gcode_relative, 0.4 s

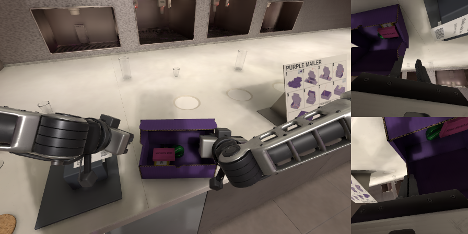R 482 -124 149, 86 -1 -51, 3 100 3, 2. L 452 141 188, 70 -13 -70, 33 93 15, 33. Base. Head -1 38. Camera 126 -1 510, 79 -1 -62, -2 -100 0

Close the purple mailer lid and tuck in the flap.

T1 G91 G1 X0.0 Y0.0 Z0.0 A0.0 B0.0 C0.0 S0.0
T2 G91 G1 X5.4 Y-4.4 Z25.4 A6.2 B7.5 C-12.0 S43.1
